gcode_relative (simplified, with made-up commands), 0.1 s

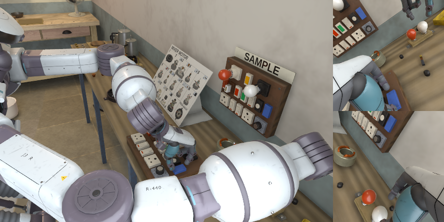R 869 -623 115, 1 1 -100, 87 50 1, 32, tips 21 21 153, 21 94 155, 9 54 93. L 649 -381 75, 1 0 -100, -100 -2 -1, 22, tips 21 -29 153, 22 -88 155, 9 -55 93. Camera 314 -902 686, 39 74 -54, 90 -44 4

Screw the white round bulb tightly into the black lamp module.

T1 G91 G1 X0.5 Y-0.1 Z-3.6 A0.0 B0.0 C0.0 S32.4
T2 G91 G1 X0.0 Y-0.1 Z0.0 A0.0 B0.0 C0.0 S21.1
